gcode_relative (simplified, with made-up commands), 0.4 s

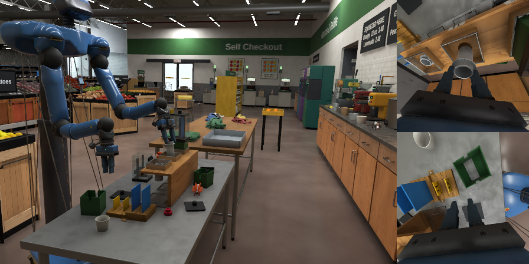R 459 -312 184, 8 -8 -99, -99 7 -9, 24. L 651 16 282, 36 -25 -90, 53 85 -3, 42. Base. Camera 1231 -1535 634, -26 95 -18, 96 26 3

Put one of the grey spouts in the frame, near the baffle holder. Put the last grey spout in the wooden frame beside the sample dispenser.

T1 G91 G1 X-61.0 Y-49.5 Z-38.2 A-9.0 B2.9 C10.2 S23.6
T2 G91 G1 X0.0 Y0.0 Z0.0 A0.0 B0.0 C0.0 S32.0
